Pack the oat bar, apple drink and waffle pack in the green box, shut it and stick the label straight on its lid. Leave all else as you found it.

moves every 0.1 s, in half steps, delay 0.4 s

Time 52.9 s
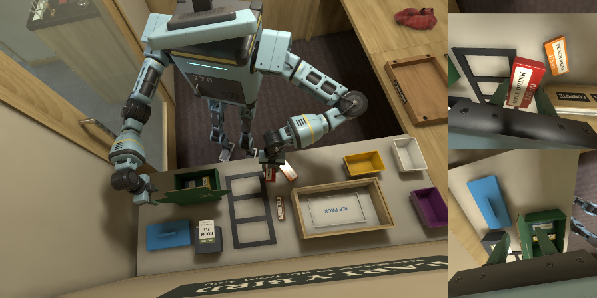C567 R393740293516598488487514598052e381697376 L517764325497597474600500491049e593697365

L374500490500492500500
L374498490498492500500
L374496490498492500500
L374498488498494500500e372506480
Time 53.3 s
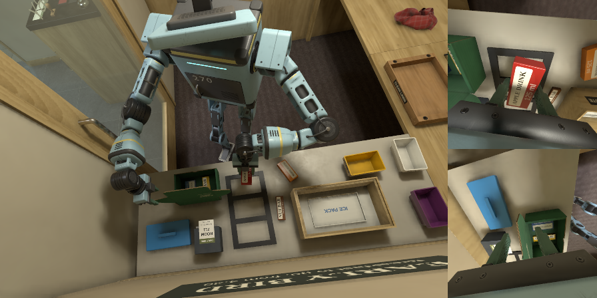C567 R393741293516598488487514598052e381697376 L486764323500597475600500498049e563711344

L374498488498494502500e374498488
L374498488498492502500e374496498
L376500490500492502500e372492511
L376496488498492500500e372484521
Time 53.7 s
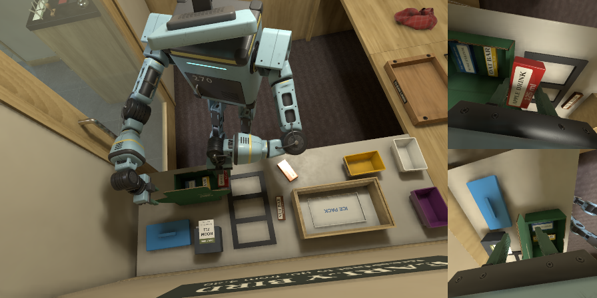C567 R393741293516598488487514598052e381697376 L458764320502597474600499504049e534715338

L392498485498494500500e387482524
L422506484498496502500e417486523
L456508480e452490517
L486506478e481494507
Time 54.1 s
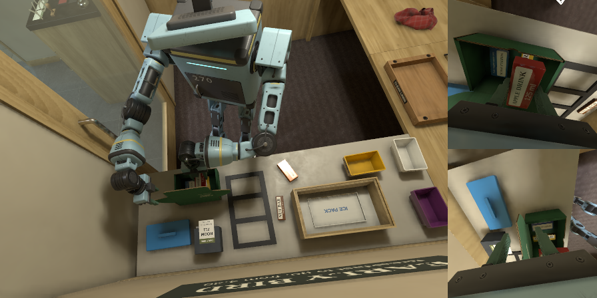C567 R393740293516598488487514598052e381696376 L431763318503597474599499511049e505713340

L501508484e496500501
L503504491500500500500e500502498
hold
hold
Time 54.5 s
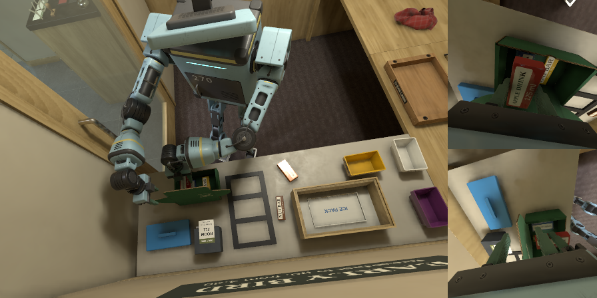C567 R393740293516598488487514598052e381696376 L419765314503596474599500513049e493711344

hold
hold
L505530493500498500500
L506560487
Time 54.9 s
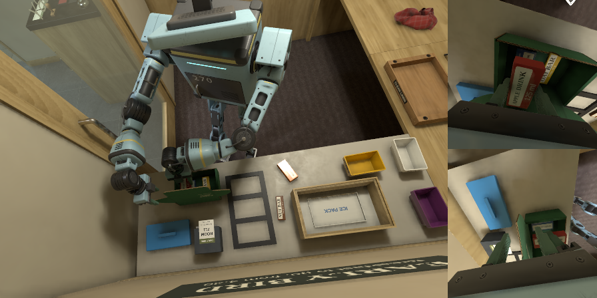C567 R393741293516598488487514598052e381697376 L419765313503597474599500513049e493711344

L504578491
L499578496
L498564500
L500540502
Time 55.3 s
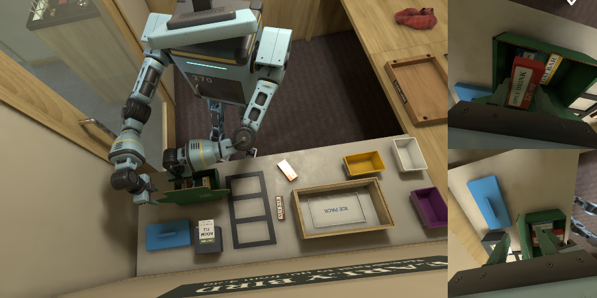C567 R393741293516598488487514598052e381697376 L420772311504597474599500514049e492714345

L500518500
hold
hold
hold
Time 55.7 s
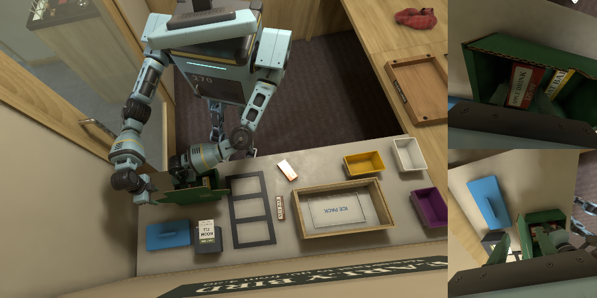C567 R393741293516598488487514598052e381697376 L420786311504596474599500514049e490719349

L500502502500500500513
hold
hold
L500498498
L500480500
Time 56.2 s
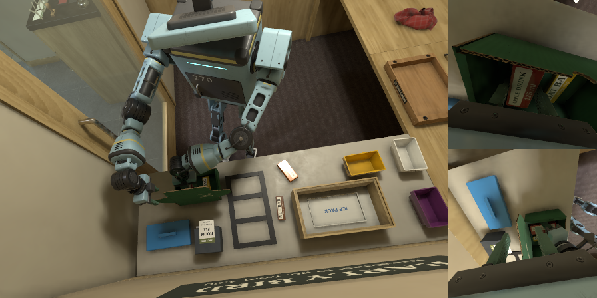C567 R393741293516598488487514598052e381697376 L420786311503596474599500514049e490719349

L499448504e509476480
L505416505500504500500
L515394505500510502500
L534404508501522506500
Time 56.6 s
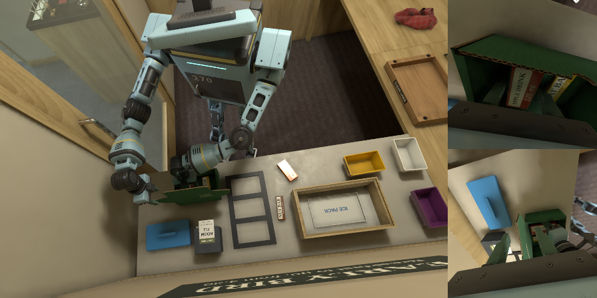C567 R393741293516598488487514598052e381697376 L420786311504596474599500514062e491719349

L559438510499538508500
L577464511496550511500e626496465
L588468515492556514500e646494476
L599462519488562514500e661490489
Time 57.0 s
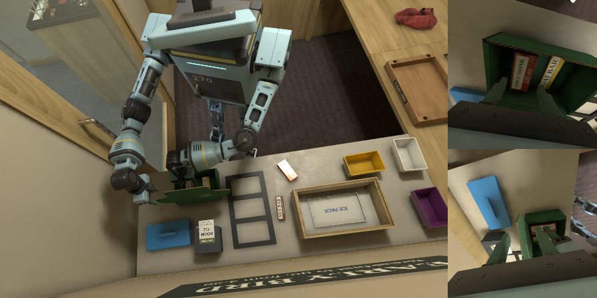C567 R393741293516598488487514598052e381697376 L422767312500596473600502508062e500712341

L609460521482570515500e674482507
L615460518479574518500
L613458508475574519500
L608460499471572519500
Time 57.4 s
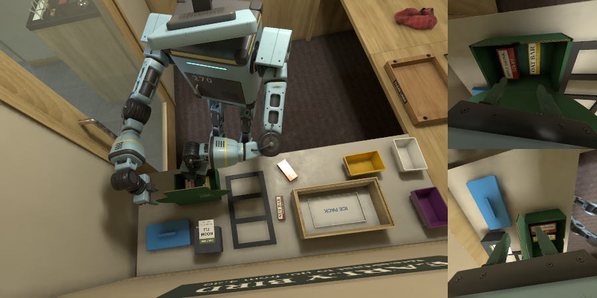C567 R393741293516598488487514598052e381697376 L440757315481594472595510469062e531711336

L596468491471566517500e639448571
L571476477473552517500e596452560
L553484466474542515500
L546490461476538512500
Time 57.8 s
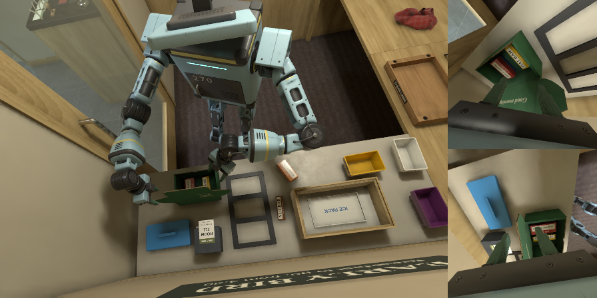C567 R393741293516598488487514598052e381697376 L464748318454584473563510423062e570704345

L529504458477532510500
L504516457479526510500
L488522468487516506500
L483518487
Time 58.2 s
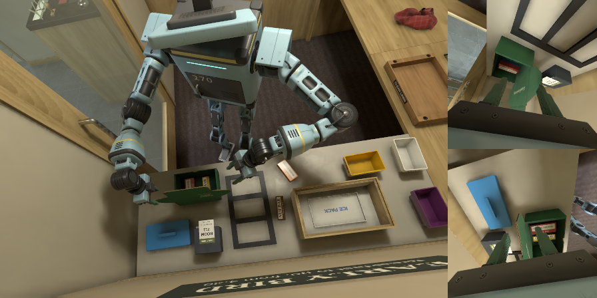C567 R393740293516598488487514598052e381697376 L479743312435573478528497404062e586697356

L489510498
L496504501
hold
hold
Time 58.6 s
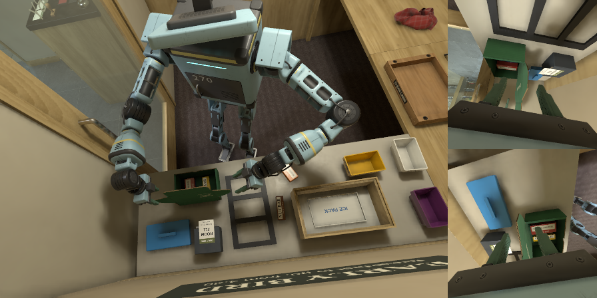C567 R393741293516598488487514598052e381697376 L480746305427566481513486402062e584699355

R502522498500504500500 L483508495500502500490
R504542497500506500500 L468516492
R506550497500504500500 L464526492
R506540499 L466526492
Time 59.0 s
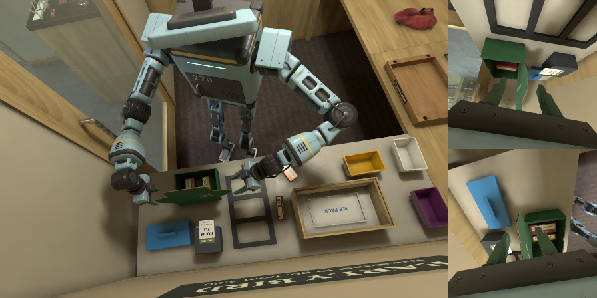C567 R393741293516598488487514598052e381697376 L479747305428566481514486402062e584700355

R504524501 L469526495
R502508500 L473524497
L484514499
hold
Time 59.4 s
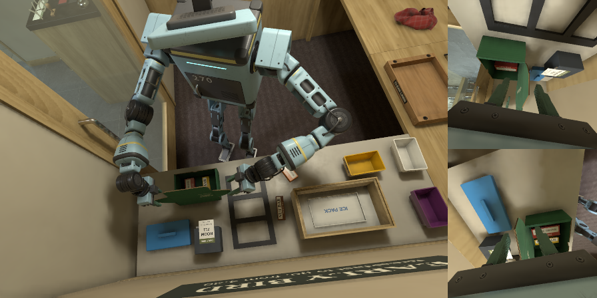C567 R393749292515598488490514599052e383700376 L473751303427566482512486402052e579703352

hold
hold
hold
R500500500500500500460 L500500500500500500460
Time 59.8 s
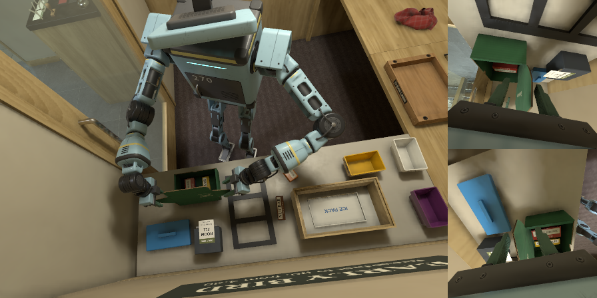C567 R394751292515598488490514599052e383701376 L468755303427566481513486402052e574706349

R500500500500500500460 L500500500500500500460
R500500500500500500460 L500500500500500500460
R500500500500500500466 L500500500500500500465
hold
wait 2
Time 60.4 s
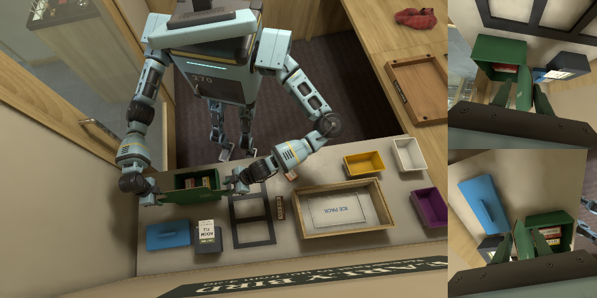C567 R394751292515598488490514599034e383701376 L468755303427566481513486402035e574706349

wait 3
R500498502500502500500
R499498504500510500500 L499502504498492500500
R499500506500520498500 L497504509498480500500
R500500512501528496500 L496504513498472502500
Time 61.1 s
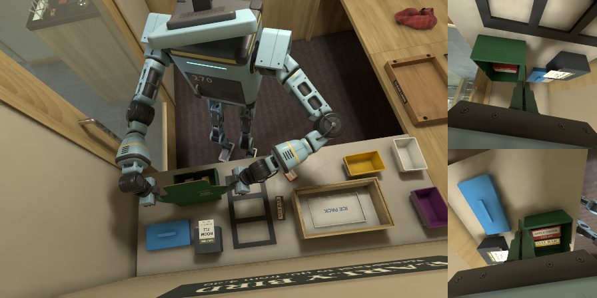C567 R394751292515598488490514599002e383701376 L468755302427566481513487402002e574706349

R501500514501536496500 L495506515501466504500
R501500516501544496500 L489506520501460504500e494560523
R504502520501550494500 L485506521499452506500e481588532
R506502521501556494500 L484506521499446506500e465594531
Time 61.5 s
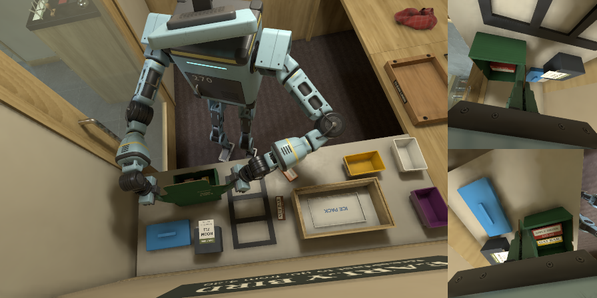C567 R394751294515598486503514599002e379705378 L468755304430565471526486405002e576707351

R508502523503560491500 L481506520499442508500
R512500520503562491500 L479506516499440508500
R514502520503564491500 L476506514499438508500
R515500518503564491500 L474506513499436508500
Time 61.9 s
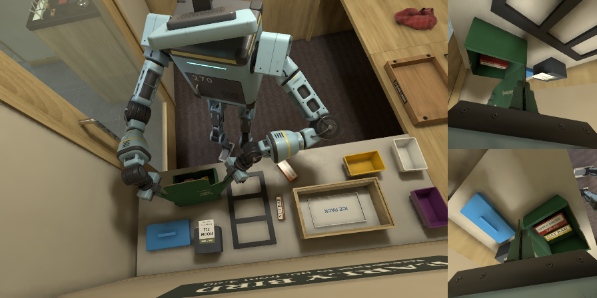C567 R395752298514597480539513591002e373712384 L466755308442561447559487420002e572723357

R517500515503564491500 L472504511499436508500
R521500513503564491500 L471504507499440508500e382546513
R522500510501562492500 L472502505497440509500e384530511
R522500508499556492500 L476502502497444507500
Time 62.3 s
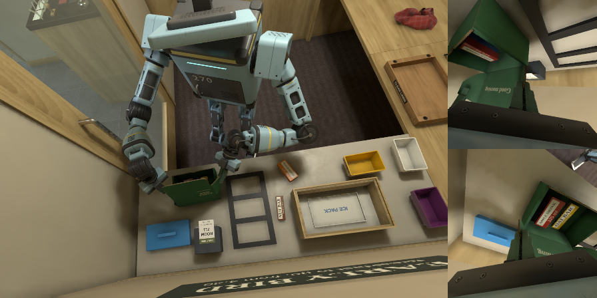C567 R398752303510596475577508563003e372719388 L461756312469558424590492457002e553742362

R518500507497548492500 L478504502495452507500
R514504508492538491500 L482506503491462506500
R510506510488526492500 L487508506486474502500
R504508511485516495500 L491510508484484501500e472514527
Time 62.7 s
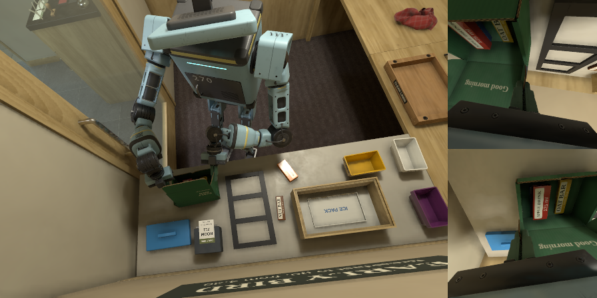C567 R402753305505596473596503527002e374723389 L456756313498556417600498496002e533749364

R502510512481510495500 L496514509480492500500e487522539
R499514514477504496500 L498516511477498498500e499524541
R497514515475498498500 L500518512477502496500e510520533
R494516513474494501500 L502518512477506494500
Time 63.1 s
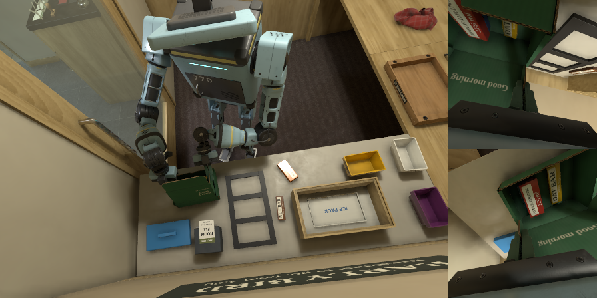C567 R405754307502593463600498501002e375730394 L452758314518548414597503522002e516752370

R494518511474492503500 L504520511476508492500
R492518510474492505500 L506520509476508492500
R492516510476492504500 L506520509478508492500
R493516507480494504500 L505518507481508493500
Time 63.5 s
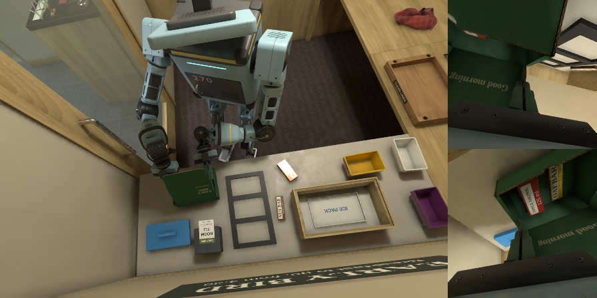C567 R405757310505584447600496503002e370738404 L452761317518530406598504520002e518756376

R495514505484496503500e483508531 L505516505484506493500
R494510503489498504500 L503512504489504494500
R496502499494500503500 L503508504
hold
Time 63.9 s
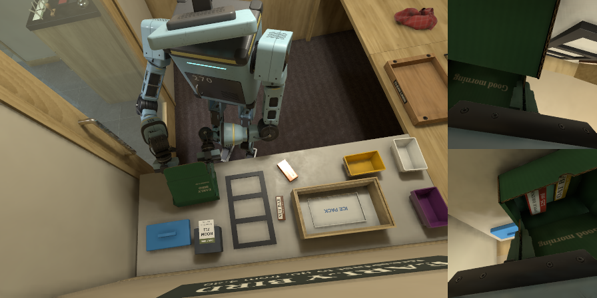C567 R404761312508573432599499510003e366743416 L453765319513512402599501513002e522756377

hold
R500500500500500500500
hold
hold
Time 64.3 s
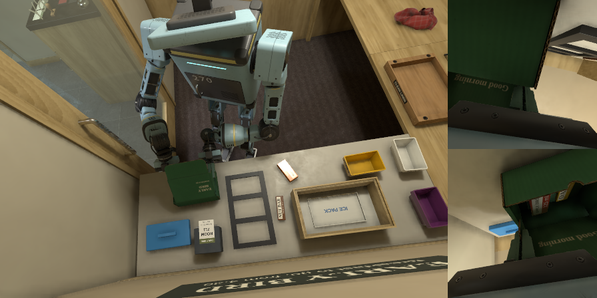C567 R404762313509570429599501513003e364744419 L453766319512507401599499512002e523756377

L502504502500502500500
R500500500500500500500
hold
hold
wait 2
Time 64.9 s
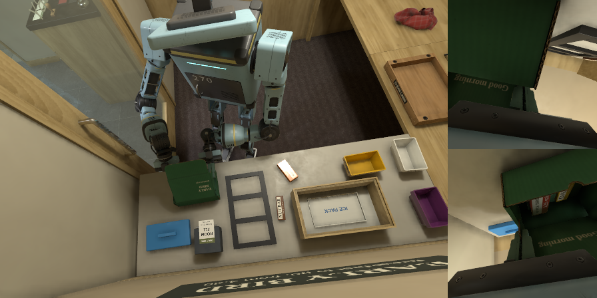C567 R404763313509569429599501514002e364744419 L453766319512507401599499512002e523756377

R500500500500500500540
R500500500500500500540
R502500500500502500540
R502500500500502500539 L502504500
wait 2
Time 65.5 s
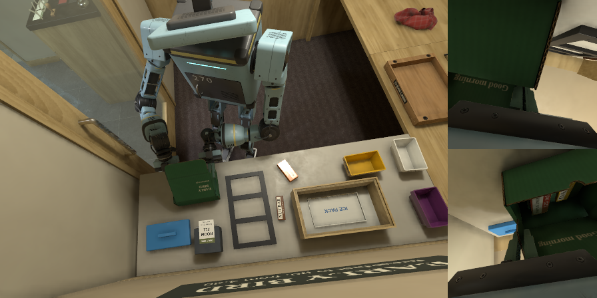C567 R403763313509569428599501514023e364744419 L453766319511506401599499511002e523756377

hold
hold
R498488511500502500500
R493466530500504502500
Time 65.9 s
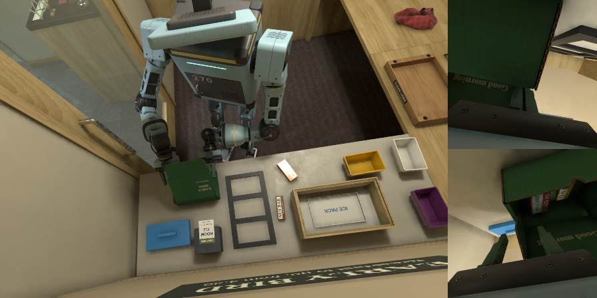C567 R404763313509569428599501513062e364744419 L453766319511506401599499511002e523756377

R473456539507510493500
R443462535515524479500
R431470523521534468500
R437472509526540463500
R458468493527544461500
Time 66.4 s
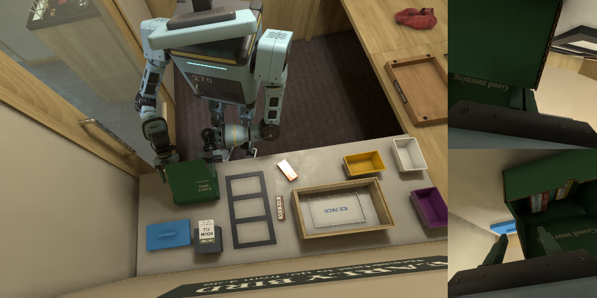C567 R403758318507570429599501511062e361743421 L453766319511506401599499511002e523756377

R484462480527544459500
R502458475527544461500
R506456475527544461500e529474434
R506456475525544461500
